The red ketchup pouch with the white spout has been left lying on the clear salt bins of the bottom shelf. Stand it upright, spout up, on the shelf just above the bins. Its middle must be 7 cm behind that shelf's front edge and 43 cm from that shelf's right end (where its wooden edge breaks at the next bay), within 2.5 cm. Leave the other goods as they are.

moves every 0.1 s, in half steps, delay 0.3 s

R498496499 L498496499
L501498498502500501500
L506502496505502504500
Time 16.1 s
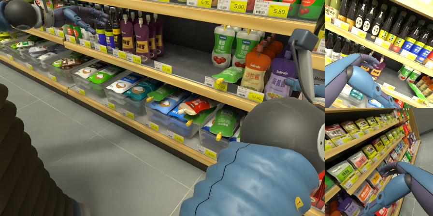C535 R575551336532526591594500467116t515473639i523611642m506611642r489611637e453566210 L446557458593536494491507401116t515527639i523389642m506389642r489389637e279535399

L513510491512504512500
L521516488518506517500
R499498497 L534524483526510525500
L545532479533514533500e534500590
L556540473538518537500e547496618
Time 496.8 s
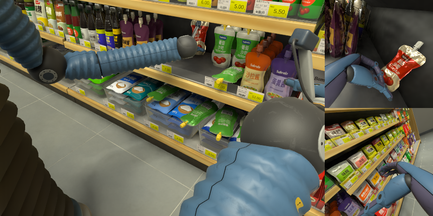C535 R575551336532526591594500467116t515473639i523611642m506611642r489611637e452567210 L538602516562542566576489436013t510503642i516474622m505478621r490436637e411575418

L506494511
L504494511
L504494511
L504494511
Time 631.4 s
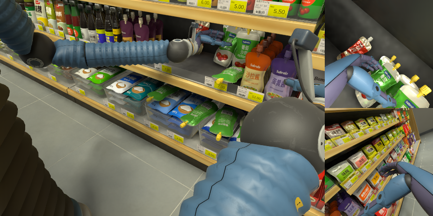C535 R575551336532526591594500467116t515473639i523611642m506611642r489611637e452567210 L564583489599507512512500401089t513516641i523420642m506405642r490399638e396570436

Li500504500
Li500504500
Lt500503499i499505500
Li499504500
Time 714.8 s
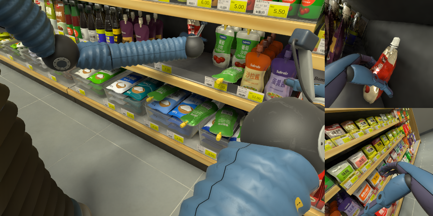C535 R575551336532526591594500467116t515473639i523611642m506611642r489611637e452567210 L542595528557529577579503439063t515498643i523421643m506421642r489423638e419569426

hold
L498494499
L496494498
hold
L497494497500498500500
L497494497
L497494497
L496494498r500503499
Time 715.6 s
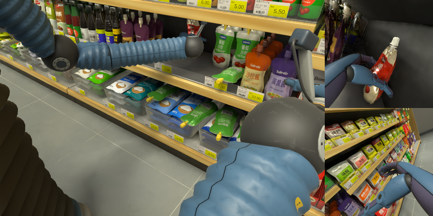C535 R575551336532526591594500467116t515473639i523611642m506611642r489611637e452567210 L541595528557529577580503439063t515498643i523421643m506421642r489423638e419569426

hold
hold
hold
hold
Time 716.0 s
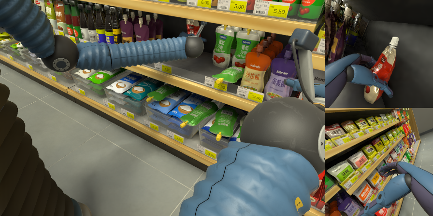C535 R575551336532526591594500467116t515473639i523611642m506611642r489611637e452567210 L541595528557529577580503440063t515498643i523421643m506421642r489424638e419569426

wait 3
Lt500499500i500499499m500499500r500501500
Lt500502500i500497500m500497500r500496500
Lt500503500i500495500m500495500r500492500
Lt501503499i500495500m500496500r500492499
Lm500497500r500494499
L498496499t501501500m500499500
Lr500501500
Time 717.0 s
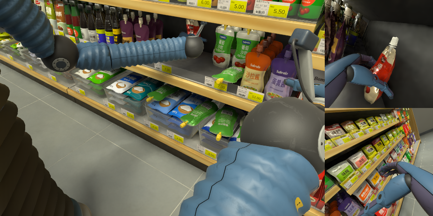C535 R575551336532526591594500467116t515473639i523611642m506611642r489611637e452567210 L541595528557529577580503440072t514502642i523416642m506416642r489416638e419569426

hold
hold
Lt500498500i500501500r500502500
Lt500494502i500504500m500502500r500505500
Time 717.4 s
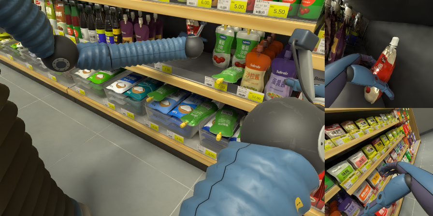C535 R575551336532526591594500467116t515473639i523611642m506611642r489611637e452567210 L541595528557529577580503440074t515504642i523415642m506414642r489414637e419569426

Lt500490502i500506499m500503499r500505500
Lm500503499r500505500
Lt500495501i500503500m500503500r500505500
Li500502500m500503500r500505500
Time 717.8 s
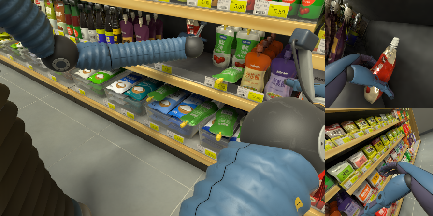C535 R575551336532526591594500467116t515473639i523611642m506611642r489611637e452567211 L541595528557529577580503440068t515500643i523418642m506416642r489417637e419569426

Lt500498500r500505500
Lt500498500i500502500m500502500
Lt500500499i500500501m500500501r500501500
Lt500504499i500496500m500496500r500495500
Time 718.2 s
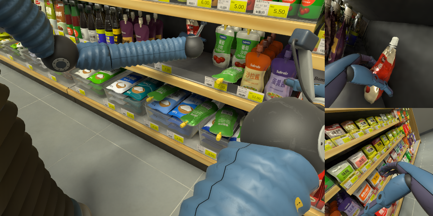C535 R575551336532526591594500467116t515473639i523611642m506611642r489611637e452567211 L541595528557529577580503440063t515497644i523420642m506419642r490422638e419569426

Lt500506499i500493500m500494500r500491500
Lt500506499i500494500m500494500r500491500
Lt500504499r500494500
Lt501502499m500499500r500498500
hold
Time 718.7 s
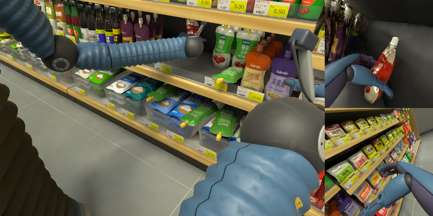C535 R575551336532526591594500467116t515473639i523611642m506611642r489611637e452567211 L541595528557529577580503440074t515503642i523415642m506414642r490415638e419569426

Lr500501500
hold
hold
hold
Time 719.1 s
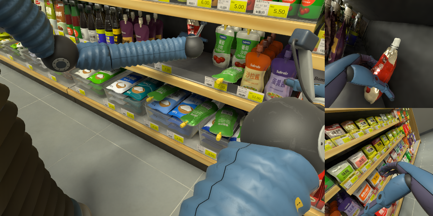C535 R575551336532526591594500467116t515473639i523611642m506611642r489611637e452567211 L541595528557529577580503440078t515505642i523413642m506412642r490412638e419569426

hold
Li500499500m500499500r500499500
Lt500504499i500497500m500497500r500497500
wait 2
Lt500502500
hold
Lt500499500
hold
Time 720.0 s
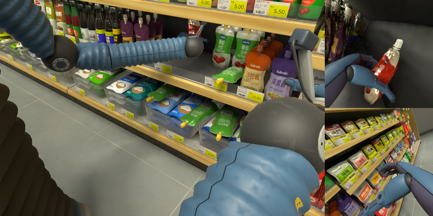C535 R575551336532526591594500467116t515473639i523611642m506611642r489611637e452567211 L541595528557529577580503440085t515509641i523410642m506410642r490409638e419569426

hold
Lt500498501
hold
hold
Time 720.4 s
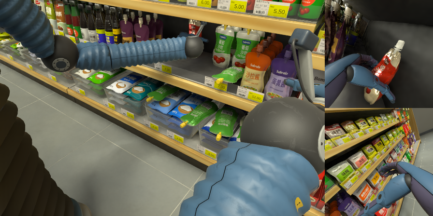C535 R575551336532526591594500467116t515473639i523611642m506611642r489611637e452567211 L541595528557529577580503440084t515509641i523410642m506410642r490409638e419569426

hold
hold
hold
hold
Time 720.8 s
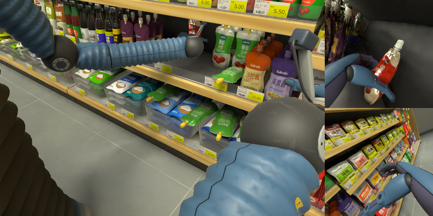C535 R575551336532526591594500467116t515473639i523611642m506611642r489611637e452567211 L541595528557529577580503440083t515508642i523410642m506410642r490409638e419569426

hold
hold
Lt499499500
hold
hold
Lt500499500
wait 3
Lt501499500
hold
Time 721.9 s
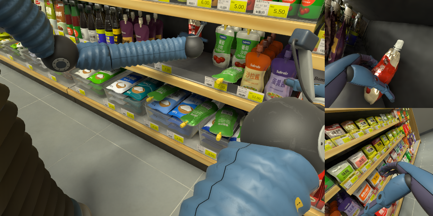C535 R575551336532526591594500467116t515473639i523611642m506611642r489611637e452567211 L541595528557529577580503440083t514508641i523410642m506410642r490409638e419569426

hold
hold
hold
hold
hold
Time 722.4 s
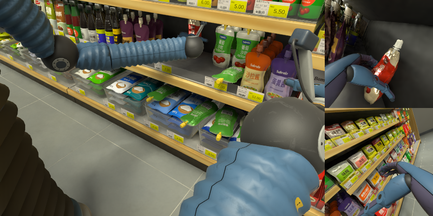C535 R575551336532526591594500467116t515473639i523611642m506611642r489611637e452567211 L541595528557529577580503440082t515507641i523410642m506410642r490409638e419569426

Lt500501500
hold
Lt499501500
hold
hold
Lt500499500
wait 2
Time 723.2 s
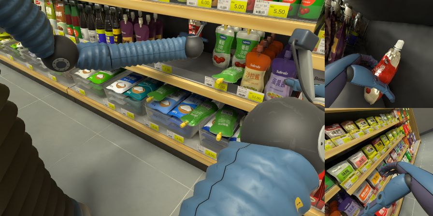C535 R575551336532526591594500467116t515473639i523611642m506611642r489611637e452567211 L541595528557529577580503440084t515508641i523410642m506410642r490409638e419569426

hold
hold
hold
hold
hold
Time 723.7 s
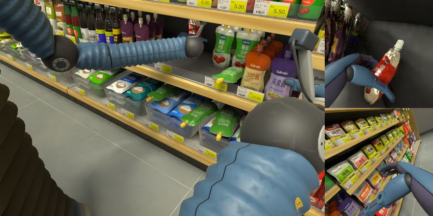C535 R575551336532526591594500467116t515473639i523611642m506611642r489611637e452567211 L541595528557529577580503440083t515508641i523410642m506409642r490409638e419569426

hold
Lt501500500i500498500m500498500r500498500
Lt501503503i500496500m500496500r500496500
Lt500506502m500497500
Lt499507500
Lt500503500
Lt500499501
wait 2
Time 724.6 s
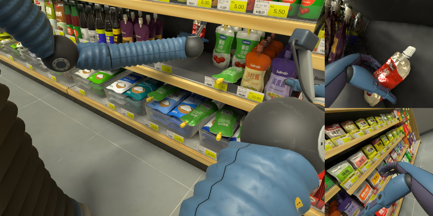C535 R575551336532526591594500467116t515473639i523611642m506611642r489611637e452567211 L541595528557529577580503440093t515514643i523406642m506406642r489405638e419569426

hold
hold
hold
hold
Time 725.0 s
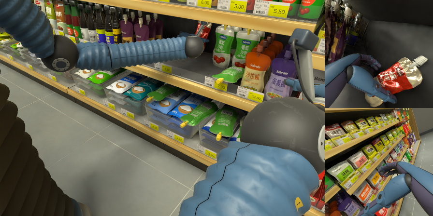C535 R575551336532526591594500467116t515473639i523611642m506611642r489611637e452567211 L541595528557529577580503440091t515512644i523406642m506406642r489405638e419569426

hold
Lt500500499i500498500m500498500r500498500
Lt500504498i500495500m500495500r500495500
hold
Lt500503498
Lt500501499
hold
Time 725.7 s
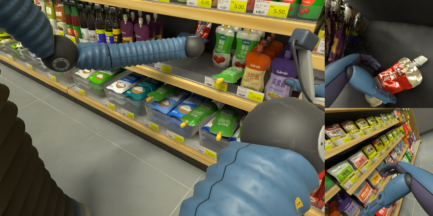C535 R575551336532526591594500467116t515473639i523611642m506611642r489611637e452567211 L541595528557529577580503440097t515514642i523403642m506403642r489402638e419569426

hold
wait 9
L501494498498500504500
L505494498497500507500
L512494499492500512500
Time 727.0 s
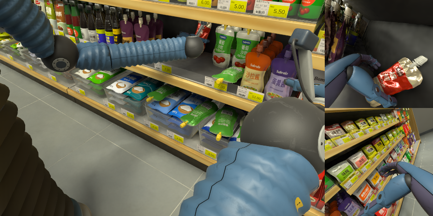C535 R575551336532526591594500467116t515473639i523611642m506611642r489611637e452567211 L541595528557529577580503440100t515516641i523401642m506401642r489400638e419569426

L513496500491500516500
L514496502488498517500
L514496504487498518500
L513492506487498518500e533482511
